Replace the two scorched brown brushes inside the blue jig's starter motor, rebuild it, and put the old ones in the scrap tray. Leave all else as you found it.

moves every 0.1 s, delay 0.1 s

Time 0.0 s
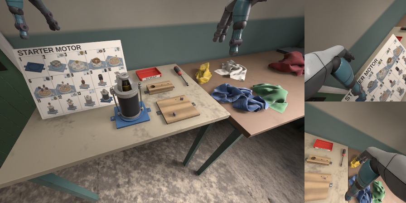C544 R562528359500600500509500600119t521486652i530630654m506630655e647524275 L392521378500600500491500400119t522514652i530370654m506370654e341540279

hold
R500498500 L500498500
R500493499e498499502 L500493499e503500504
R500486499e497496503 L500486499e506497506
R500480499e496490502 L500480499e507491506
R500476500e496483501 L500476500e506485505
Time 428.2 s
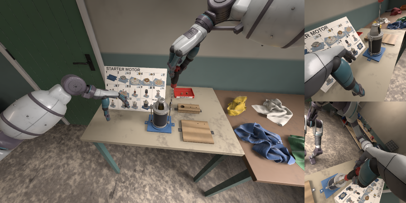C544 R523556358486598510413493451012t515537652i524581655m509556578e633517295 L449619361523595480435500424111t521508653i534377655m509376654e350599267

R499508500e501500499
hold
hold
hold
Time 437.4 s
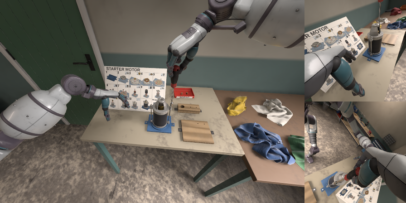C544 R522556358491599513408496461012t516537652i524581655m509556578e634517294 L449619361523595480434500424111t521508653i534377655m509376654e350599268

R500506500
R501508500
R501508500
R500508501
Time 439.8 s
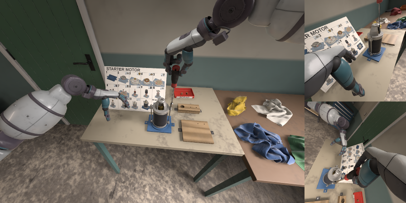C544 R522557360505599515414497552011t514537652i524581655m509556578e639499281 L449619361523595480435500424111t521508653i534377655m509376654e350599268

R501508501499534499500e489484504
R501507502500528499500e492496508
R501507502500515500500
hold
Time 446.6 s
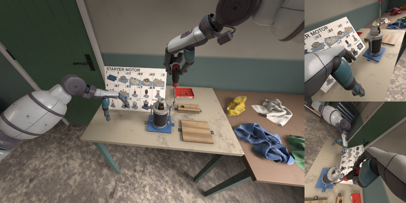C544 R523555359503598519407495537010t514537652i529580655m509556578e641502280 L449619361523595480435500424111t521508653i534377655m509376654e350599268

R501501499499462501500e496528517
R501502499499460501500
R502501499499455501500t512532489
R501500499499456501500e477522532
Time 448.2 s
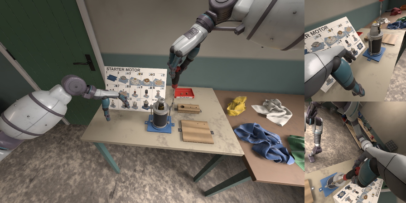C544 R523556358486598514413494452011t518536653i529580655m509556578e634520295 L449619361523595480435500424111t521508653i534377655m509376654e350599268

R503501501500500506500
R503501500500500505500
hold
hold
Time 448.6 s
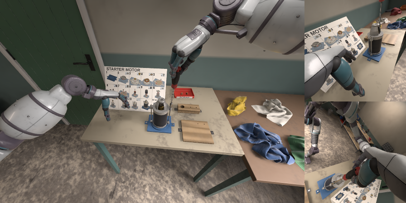C544 R523556358479597514413489452011t518536653i529580655m509556578e636523293 L449619361523595480435500424111t521508653i534377655m509376654e350599267

hold
hold
hold
hold
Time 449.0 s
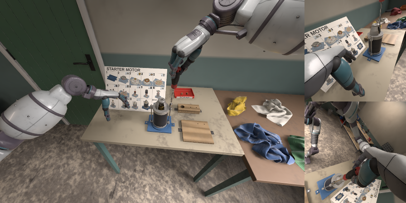C544 R523556358480597514413489452011t518536653i529580655m509556578e636523293 L449620361523595480435500424111t521508653i534377655m509376654e351599267

Rt511533488
hold
R500499502
R500500504
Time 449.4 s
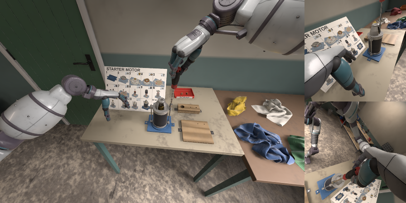C544 R523556358480597514413489452012t520536653i529580655m509556578e636523294 L449620361523595480435500424111t521508653i534377655m509376654e350599268

R500501504
R500503502500499500500e499499501
R500505500e500499500
R500508499e501500499
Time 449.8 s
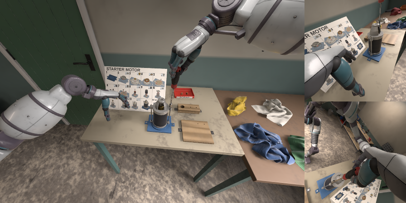C544 R523557359479597514414488451012t520536653i529580655m509556578e635523294 L449619361523595480435500424111t521508653i534377655m509376654e350599267

R500509499e501502499
Re501505500
hold
hold
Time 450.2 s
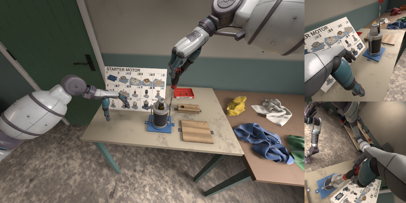C543 R523557359479597514414489451011t519537653i529581655m509556578e636523294 L449619361523595480435500424111t521508653i534377655m509376654e350599268

R500508502499503500500t506532488
R500508501499520500500e513494484
R501508501500534500500e522488472
R502507499501528500500
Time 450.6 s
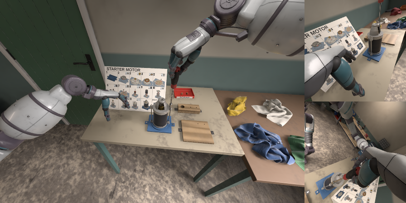C544 R523558360482597516407488467011t516537652i529581655m509556578e638523292 L449620361523595480434500424111t521508653i534377655m509376654e351599267

hold
hold
hold
R501502503
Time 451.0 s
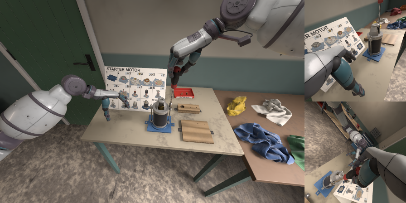C544 R524557359484597520402488483011t516537652i529580655m509556578e642519286 L449619361523595480435500424111t521508653i534377655m509376654e351599268

R501498501500501499500
R501497501
hold
hold
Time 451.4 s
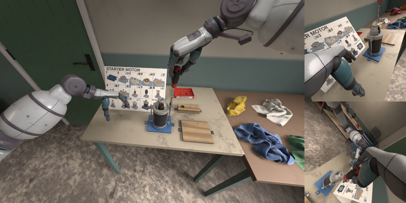C544 R524556359485597520402488484011t516537652i529580655m509556578e642519286 L449619361523595480435500424111t521508653i534377655m509376654e350599267

hold
hold
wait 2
R500500499498500500500t508532489 L500500500
R499499499496499501500
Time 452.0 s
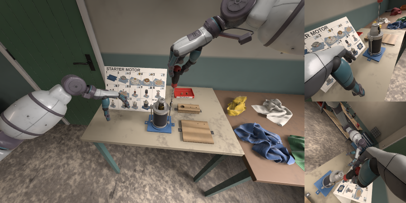C544 R524556359485597520402488484011t516537652i529580655m509556578e642519286 L449619361523595480435500424111t521508653i534377655m509376654e350599267

hold
hold
hold
R500500499
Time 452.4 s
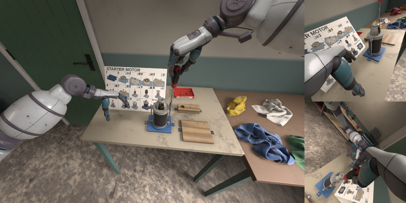C544 R523556359484597516402487483011t516537652i529580655m509556578e641519286 L449619361523595480435500424111t521508653i534377655m509376654e350599267

hold
hold
hold
R500502500
R500503500
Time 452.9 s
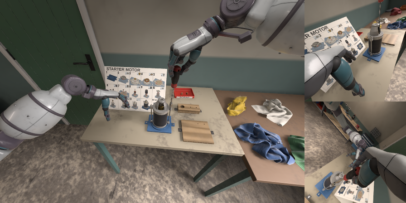C544 R523556359484597516402487483011t516537652i529580655m509556578e641519286 L449619361523595480435500424111t521508653i534377655m509376654e350599267

R500504500
R500504500
hold
hold
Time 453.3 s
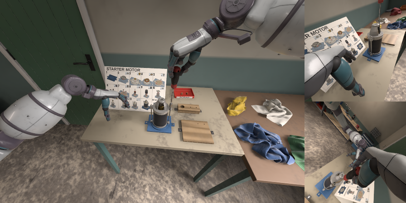C544 R523557359484597517402487483011t515537652i529580655m509556578e641520287 L449619361523595480435500424111t521508653i534377655m509376654e350599268

hold
R500503501500516500500e507488488
R500503501500531500500
R500503499500527500500
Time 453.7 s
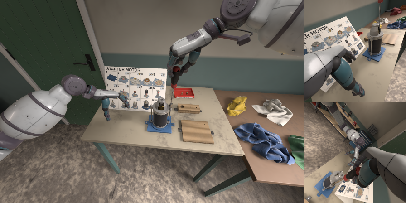C544 R523557359488597519401487504010t514537652i529580655m509556578e644516282 L449619361523595480435500424111t521508653i534377655m509376654e350599267

R500503498500513500500
hold
hold
R500503501500512500500e501487493
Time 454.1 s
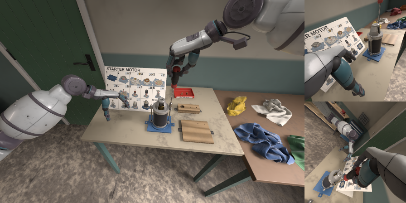C544 R523557359490597520402487515010t514537652i529580655m509556578e645514280 L449619361523595480435500424111t521508653i534377655m509376654e350599268

R500503500500524499500
R500502498501527499500t512531489
R500503499501517500500
R500503501501507500500
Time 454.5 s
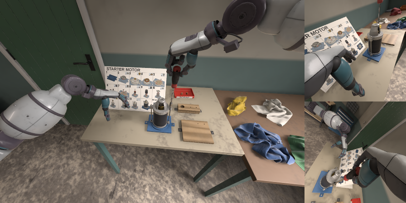C544 R523557359496597522411487543011t515537652i529580655m509556578e645505277 L449619361523595480434500424111t521508653i534377655m509376654e351599268

hold
hold
R500503500500512499500
R499503500499524499500
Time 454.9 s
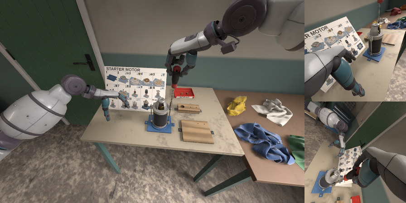C544 R523557359498597523414487549010t515537652i529580655m509556578e644504276 L449619361523595480435500424111t521508653i534377655m509376654e350599267

R498503499500528499500e492490506
R499503501501518500500
R501503501501508500500
hold
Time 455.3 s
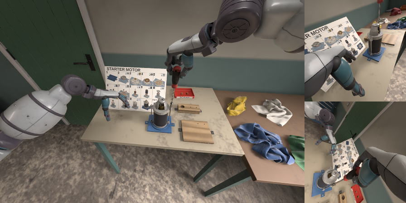C544 R524557359503597522429487569010t515537652i529580655m509556578e643501278 L449619361523595480435500424111t521508653i534377655m509376654e351599268

hold
R498503500500515499500e495510513
R497503501500530499500e487515526
R497502501500528500500
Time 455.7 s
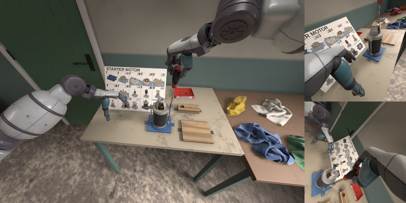C544 R523557359507597521439487578010t515537652i529580655m509556578e642502279 L449619361523595480434500424111t521508653i534377655m509376654e350599268

R499502502
hold
hold
R501502499
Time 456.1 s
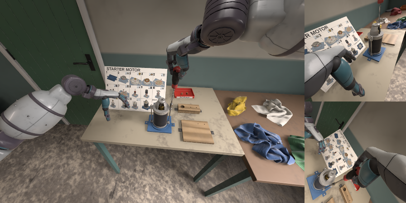C544 R523558359510598520454487588011t515537652i529580655m509556578e638505285 L449619361523595480434500424111t521508653i534377655m509376654e350599268

R500504500
hold
hold
hold
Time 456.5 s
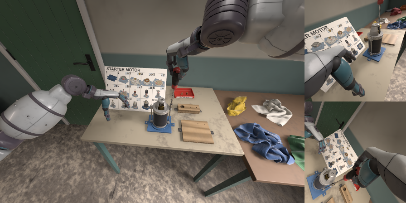C544 R523559359511597520454487588011t515537652i529580655m509556578e639505285 L449619361523595480435500424111t521508653i534377655m509376654e350599268

hold
R500500500t511526492i498474490
Rt511519495i497481494
Rt510514497i497486496
R500499501t510511498i500489497
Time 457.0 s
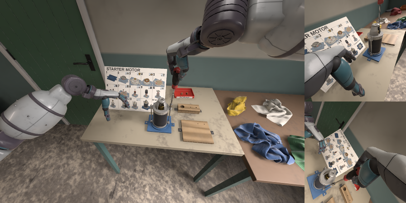C544 R523559359511598519454488588012t517536653i524582655m509556578e638505285 L449619361523595480435500424111t521508653i534377655m509376654e350599268

Rt507509499i500491498
Rt505507499i501492498
R500500500t503506499i500493498m500499501
Ri501494498m500499502
Rt502505499m500499503
